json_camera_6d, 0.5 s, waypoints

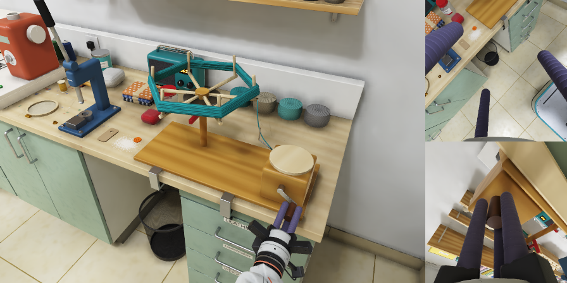R 200 176 780, 46 -55 70, 0 79 62, 24. L -537 -94 659, 70 28 66, 43 57 -70, 116. Camera 1452, 0 -79 -61
{"right": {"position": [0.200, 0.176, 0.780], "rotation": [0.890, 0.280, -0.361, 0.002, 0.788, 0.616], "gripper": 0.024}, "left": {"position": [-0.537, -0.094, 0.659], "rotation": [0.576, -0.769, -0.279, 0.425, 0.572, -0.701], "gripper": 0.116}}

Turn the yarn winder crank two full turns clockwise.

{"right": {"position": [0.139, 0.165, 0.810], "rotation": [0.892, 0.270, -0.362, 0.006, 0.794, 0.608], "gripper": 0.020}, "left": {"position": [-0.537, -0.094, 0.659], "rotation": [0.574, -0.769, -0.280, 0.425, 0.572, -0.701], "gripper": 0.116}}
